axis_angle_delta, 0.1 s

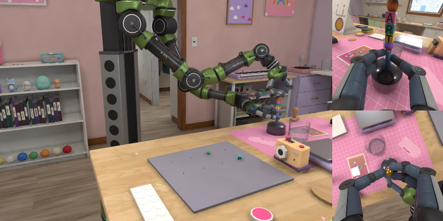R 751 -75 177, 19 -41 -89, -90 -43 0, 7, tips 0 -12 129, 12 12 131, -12 13 130. L 741 -71 81, 90 -42 -14, -43 -90 0, 7, tips 0 13 145, 12 -11 146, -12 -10 146. Base. Camera 635 -1369 467, -31 91 -28, 95 32 -2

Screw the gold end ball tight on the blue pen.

right position: 0.0 -0.1 0.0; rotation: 0.23 -0.01 0.97 2.1; gripper: 0.6
left position: 0.0 -0.1 0.0; rotation: 0.77 0.40 -0.49 0.1; gripper: 0.0; thumb: 0.0 -0.9 -0.3; index: 0.0 0.7 -0.2; middle: 0.0 1.0 -0.4
base: 0.0 0.0 0.0
